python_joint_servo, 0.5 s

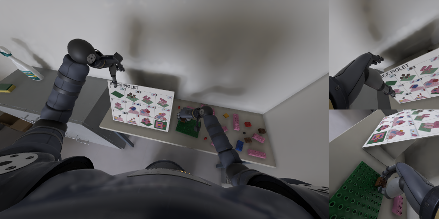R joints 10 13 -20 85 43 -64 -65, 484 -98 788, 15 -4 -99, 28 96 0, 25, tips 15 26 124, 24 66 125, 6 66 125, -10 43 56, -22 42 51. L joints 35 42 -17 117 40 -97 31, 534 282 1111, 0 0 -100, -100 0 0, 96, tips 15 12 123, 21 -106 124, 4 -106 125, -13 -107 122, -28 -104 102. Torso joints 812. Base. Camera 116 6 1508, 52 5 -85, 9 -100 0
right.servo_j([0.178, 0.218, -0.356, 1.489, 0.756, -1.118, -1.127])
right.gripper.move(0.025)
right.move_thumb(0.015, 0.026, 0.124)
right.move_index(0.024, 0.066, 0.125)
right.move_middle(0.006, 0.066, 0.125)
right.move_ring(-0.010, 0.043, 0.056)
right.move_little(-0.022, 0.042, 0.051)
left.servo_j([0.613, 0.740, -0.303, 2.044, 0.693, -1.701, 0.533])
left.gripper.move(0.096)
left.move_thumb(0.015, 0.012, 0.123)
left.move_index(0.021, -0.106, 0.124)
left.move_middle(0.004, -0.106, 0.125)
left.move_ring(-0.013, -0.107, 0.122)
left.move_little(-0.028, -0.104, 0.102)
torso.move(0.812)
base.move(0.000, 0.000, 0.000)

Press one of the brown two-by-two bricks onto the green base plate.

right.servo_j([0.175, 0.220, -0.357, 1.498, 0.754, -1.119, -1.124])
right.gripper.move(0.036)
right.move_thumb(0.015, 0.019, 0.124)
right.move_index(0.024, 0.074, 0.125)
right.move_middle(0.006, 0.073, 0.125)
right.move_ring(-0.010, 0.043, 0.057)
right.move_little(-0.021, 0.042, 0.052)
left.servo_j([0.615, 0.740, -0.304, 2.043, 0.694, -1.702, 0.533])
